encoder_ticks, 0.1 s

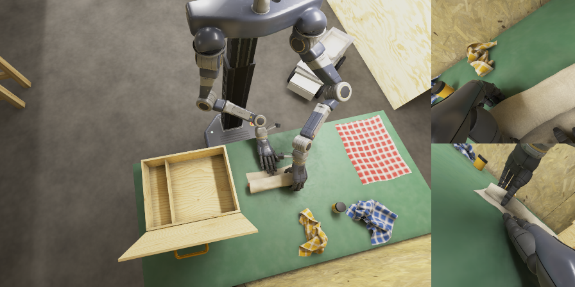R joints 26 5 -85 75 -55 -55 83, 426 29 805, 34 -2 -94, 94 3 34, 30, tips 55 104 74, 27 143 97, 4 153 102, -17 144 99, -40 123 85. L joints 32 54 -97 72 27 -47 65, 578 89 870, 0 -13 -99, -100 0 0, 74, tips 15 -2 125, 21 -91 126, 4 -91 125, -12 -92 122, -28 -93 108. Torso joints 696. Base. Camera 774 -347 2060, -38 9 -92, 23 97 0
2343,2103,1078,2900,1423,1422,2996,30,55,104,74,27,143,97,4,153,102,-17,144,99,-40,123,85,2413,2665,949,2873,2351,1512,2787,74,15,-2,125,21,-91,126,4,-91,125,-12,-92,122,-28,-93,108,696,0,0,2048

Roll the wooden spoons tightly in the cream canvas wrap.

2335,2110,1085,2900,1456,1420,2979,15,56,104,74,28,145,93,5,145,110,-17,144,99,-40,123,85,2413,2665,950,2872,2350,1513,2787,74,15,-3,125,21,-91,126,4,-91,125,-12,-92,122,-27,-93,107,696,0,0,2048
